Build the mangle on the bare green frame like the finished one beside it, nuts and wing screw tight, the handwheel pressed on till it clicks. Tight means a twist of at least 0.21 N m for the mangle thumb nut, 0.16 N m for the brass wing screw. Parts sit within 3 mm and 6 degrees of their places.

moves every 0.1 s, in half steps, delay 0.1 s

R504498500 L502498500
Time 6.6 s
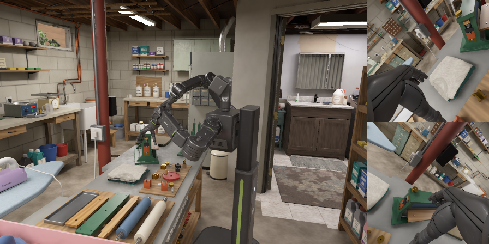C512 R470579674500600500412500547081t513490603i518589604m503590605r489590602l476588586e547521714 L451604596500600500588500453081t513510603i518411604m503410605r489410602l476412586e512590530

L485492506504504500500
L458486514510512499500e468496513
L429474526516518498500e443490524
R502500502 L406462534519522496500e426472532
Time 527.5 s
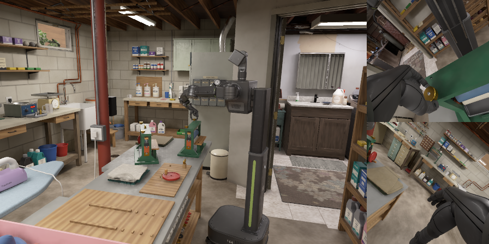C512 R555572884482598495403483517080t513493604i517586605m503585605r489586602l477585587e652540851 L526609799500600500400500499017t513481605i512440606m506462553r492466547l482465543e519544733

Li500497500m500500505r500501505l500501503
L502498496500494500500m499500505
L502500496500466500500r500500503l500500503
L500498496500434500500m500501503r500500503e457498437
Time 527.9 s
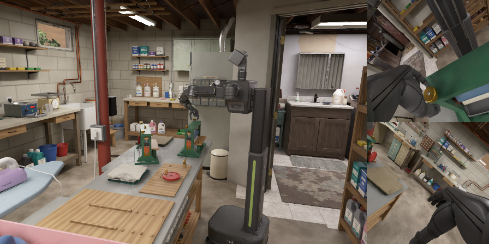C512 R555572884482598495403483517080t513493604i517586605m503585605r489586602l477585587e652540851 L526609799500600500400500499027t512487604i512434605m506463559r492467553l482467547e519544733

L500498496500408500500r500500502
L500496496502396500500l500500501
L502494496502392500500l501500501
L502496496502392500500
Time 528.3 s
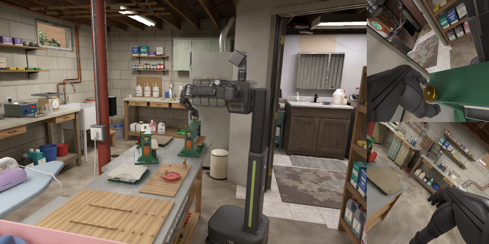C512 R555572884482598495403483517080t513493604i517586605m503585605r489586602l477585587e652540851 L526609799499600499406499465026t512487604i512434605m505464562r492467555l482467549e512542722

L502496498502390498500e483436454
L504496498504396498500e496430479
L504496498504418498500e506432497
L506496499504442496500
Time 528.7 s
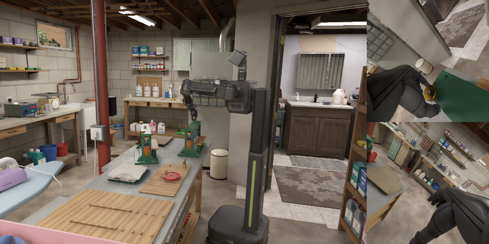C512 R555572884482598495403483517080t513493604i517586605m503585605r489586602l477585587e652540851 L526609799499600498444498417026t512488604i512434605m506464562r492467555l483467550e508532714

L504496498502460498500
L504496498502468498500
L504498496500472500500
L504498496500474500500
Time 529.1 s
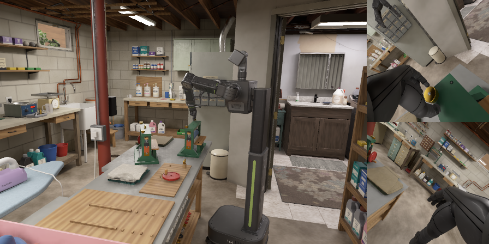C512 R555572884482598495403483517080t513493604i517586605m503585605r489586602l477585587e652540851 L526609800500600500474500403026t512488604i512434605m506464562r492467555l483467550e512521718

L519504492494480495500e529470531
L515504492496476496500e494512497
L499500494498452500500e424624421
L486494497504426504500
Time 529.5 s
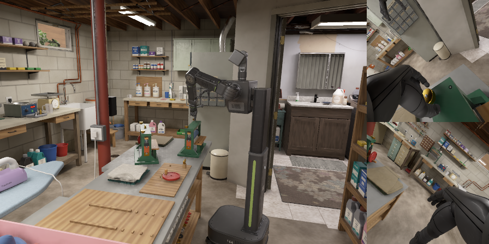C512 R555572884481598495403482517080t513493604i517586605m503585605r489586602l477585587e652540851 L529609799501600498489498401026t512488604i512434605m506464562r492467555l483467550e517513723

L474490499507426507500
L480488502508450505500
hold
L502496502502492502500
